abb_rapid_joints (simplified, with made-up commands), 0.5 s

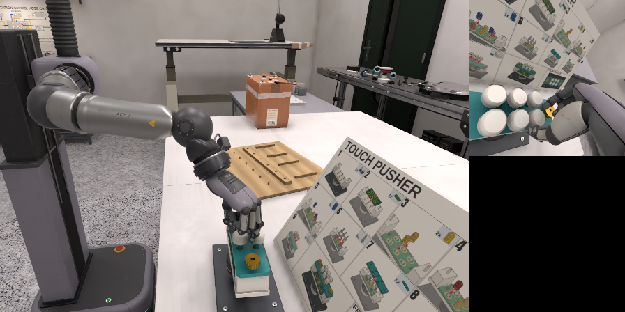R joints 119 81 56 58 -101 -54 29, 464 -643 888, 0 0 -100, 67 -74 0, 19, tips 13 17 105, 13 62 106, 5 37 62, -8 34 55. Torso joints 684. Base. Camera 362 -1067 1220, 19 90 -39, 98 -20 2
MoveAbsJ [119.1,81.3,55.6,58.4,-100.7,-54.1,29.4], v10, fine, tool0;
g_MoveTo 19.1;
Set_thumb [12.6,17.4,104.8];
Set_index [12.7,61.6,105.5];
Set_middle [5.1,36.5,61.9];
Set_ring [-8.3,34.0,55.1];
Set_torso [684.0];
Set_base [0.0,0.0,0.0];

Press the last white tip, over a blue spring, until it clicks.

MoveAbsJ [118.3,81.4,55.0,58.5,-100.1,-52.9,29.7], v20, fine, tool0;
g_MoveTo 16.0;
Set_thumb [12.6,20.4,104.8];
Set_index [12.7,58.6,105.5];
Set_middle [4.8,36.8,61.7];
Set_ring [-8.3,34.0,55.2];
Set_base [0.1,0.2,0.0];
